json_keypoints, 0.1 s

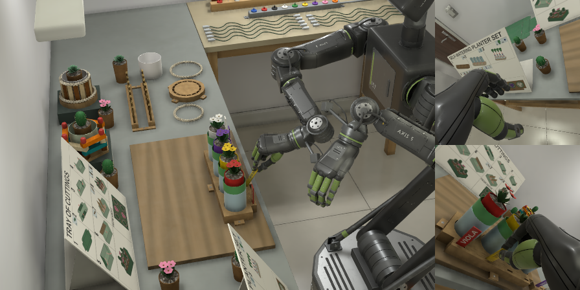R 507 97 122, 41 -19 -89, 90 -8 43, 0, tips 15 40 125, 16 54 126, 7 44 64, -10 42 58, -22 41 52. L 410 402 265, 1 0 -100, -86 -50 0, 66, tips 15 -6 125, 21 -87 126, 4 -88 126, -12 -88 122, -27 -89 109. Base. Camera 873 1548 1301, -14 -80 -59, -98 20 -4
{"right": {"points": [457.8, 119.6, 228.5, 498.1, 97.4, 117.3, 516.0, 95.8, 125.9], "thumb": [15.0, 40.5, 124.8], "index": [16.2, 53.9, 126.1], "middle": [6.7, 44.3, 64.4], "ring": [-10.3, 42.2, 57.6], "little": [-21.7, 41.2, 52.0]}, "left": {"points": [409.4, 401.6, 384.6, 372.6, 379.9, 264.4, 447.4, 423.4, 264.8], "thumb": [15.3, -6.0, 124.5], "index": [21.2, -87.2, 125.8], "middle": [3.6, -87.7, 125.8], "ring": [-12.4, -88.0, 122.0], "little": [-27.4, -89.3, 109.2]}, "base": [0.0, 0.0, 0.000]}

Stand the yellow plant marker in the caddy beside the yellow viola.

{"right": {"points": [469.5, 115.4, 233.7, 502.8, 96.2, 119.6, 521.3, 94.5, 127.0], "thumb": [16.7, 48.4, 122.5], "index": [17.4, 45.9, 123.0], "ring": [-10.6, 41.7, 57.5], "little": [-21.1, 40.3, 52.5]}, "left": {"points": [409.5, 401.4, 384.6, 372.8, 379.8, 264.4, 447.5, 423.2, 264.8], "thumb": [15.3, -5.2, 124.5], "index": [21.2, -87.1, 125.8], "middle": [3.6, -87.8, 125.8], "ring": [-12.4, -88.2, 122.0], "little": [-27.3, -89.3, 109.2]}}
